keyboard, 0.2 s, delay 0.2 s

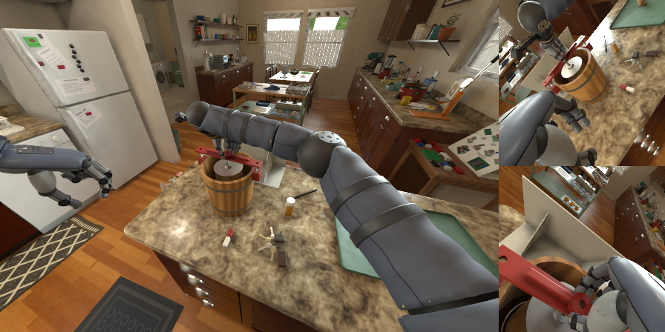R -90 351 538, 4 100 5, 41 -6 91, 26, tips 15 27 124, 21 67 125, 4 68 126, -13 61 121, -27 64 109. L -343 269 242, 0 100 0, -70 0 -71, 30, tips 15 -24 124, 24 -69 125, 6 -69 125, -10 -40 66, -21 -39 59. Base. Camera 1513, 0 61 79, 100 0 0

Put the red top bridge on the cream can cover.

R> d1 f5 x15 L> x1
